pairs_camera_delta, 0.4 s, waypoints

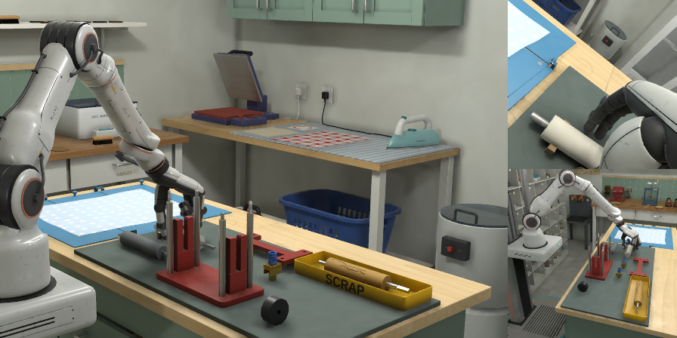R -207 163 2125, -1 98 21, 73 -13 67, 56, tips 21 27 177, 33 105 178, 9 105 178, -14 58 94, -30 55 85. Base. Camera 660, 1 -98 -21

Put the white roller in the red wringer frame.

position x=+0 y=+7 z=+1 rotation rx=+0.2 ry=+0.0 rz=-0.1 grip=+1 thumb thumb_x=+0 thumb_y=-1 thumb_z=+0 index index_x=+0 index_y=+0 index_z=+0 middle middle_x=+0 middle_y=+0 middle_z=+0 ring ring_x=+0 ring_y=+0 ring_z=+0 little little_x=+0 little_y=+0 little_z=+0
